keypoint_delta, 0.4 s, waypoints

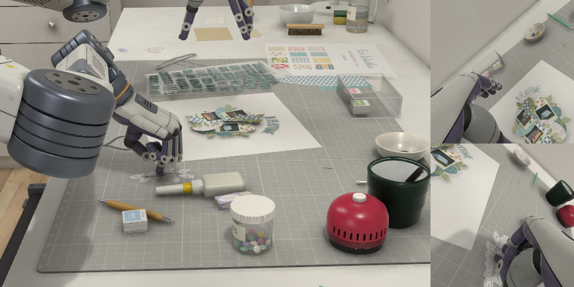R -97 482 988, 1 100 1, 100 -1 3, 0, tips 21 44 80, 17 47 124, 6 44 75, -10 41 66, -22 38 60. L -3 315 1223, 0 100 0, -100 0 -3, 96, tips 15 12 123, 21 -106 124, 4 -106 125, -13 -107 122, -28 -104 102. Camera 1239, 0 40 91, 100 1 0

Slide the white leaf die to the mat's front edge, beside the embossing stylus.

R421505483496500497496501497t501501500i500501500m500500500r500500500l500500500 L500500500501500500501500500
